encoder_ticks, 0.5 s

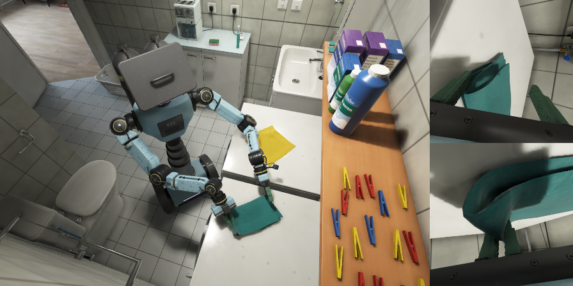R joints 55 -11 -46 59 -4 -67 46, 663 57 895, 79 5 -61, -6 100 1, 10. L joints 38 41 -33 95 30 -51 -80, 640 292 913, 86 -12 -50, 44 -34 83, 100. Torso joints 235. Camera 901 -129 1975, -53 26 -81, 47 88 -3
2669,1923,1526,2721,2000,1288,2575,10,2485,2517,1668,3126,2391,1472,1140,100,235

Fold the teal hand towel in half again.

2672,1914,1531,2712,1958,1243,2625,5,2483,2515,1667,3122,2390,1475,1140,100,235
